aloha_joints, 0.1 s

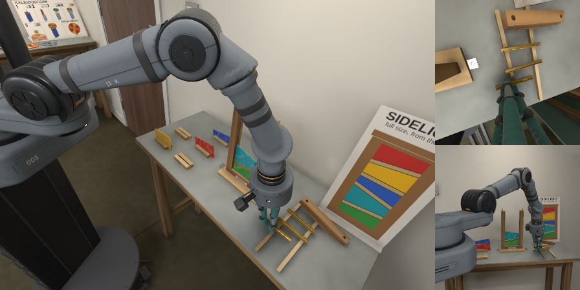R joints -14 -1 62 84 -6 27 -84, 685 171 28, 19 6 -98, 98 5 20, 14. Torso joints 786. Base. Camera 627 -220 591, -23 74 -63, 94 34 7
[-0.246, -0.025, 1.075, 1.462, -0.111, 0.465, -1.474, 0.11, 0.786, 0.000, 0.000, 0.000]

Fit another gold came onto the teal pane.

[-0.247, -0.036, 0.985, 1.545, -0.102, 0.460, -1.473, 0.08, 0.786, 0.000, 0.000, 0.000]
